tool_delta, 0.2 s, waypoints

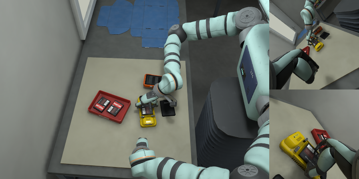R 30 947 572, -3 100 3, -100 -3 -9, 29, tips 14 12 92, 14 69 92, 5 38 54. L 9 861 321, 0 100 -1, 11 -1 -99, 0, tips 18 -37 68, 15 -40 104, 5 -37 62. Base. Camera 981, -2 81 58, 100 3 0

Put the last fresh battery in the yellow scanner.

R499501502501503500485t500505499i500494499m500500499 L500500500t500500500i500499500m500500500 B500500500
